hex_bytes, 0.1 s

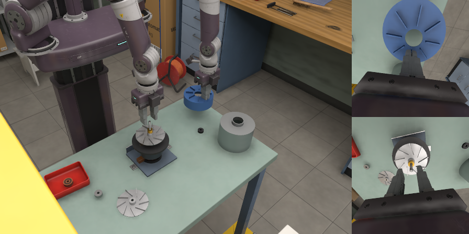R -80 686 777, 0 100 0, 77 1 64, 32. L 132 758 999, 0 100 0, 77 0 64, 1. Base. Camera 886, 1 66 75, 100 -2 0

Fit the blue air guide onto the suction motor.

77F74D7E17FE7F9800A177F27F56CC800800800FFF800800800
